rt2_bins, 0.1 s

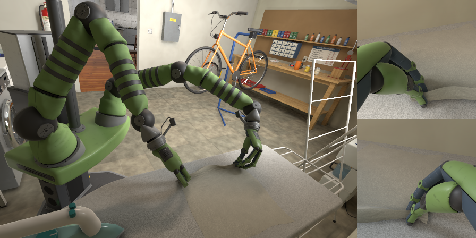R 586 -157 896, 38 28 -88, 66 -75 5, 2, tips 15 32 146, 23 48 144, 7 50 142. L 778 10 897, -32 -35 -88, -66 75 -5, 3, tips 15 -30 146, 24 -47 145, 7 -49 143. Camera 647 -620 1371, -20 86 -46, 95 28 12

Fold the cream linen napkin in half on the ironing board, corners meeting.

0 128 128 128 128 128 128 255 128 128 128 128 128 128 128 127 129 128 128 128 128 128 128 255 129 128 128 128 128 128 128 129 128
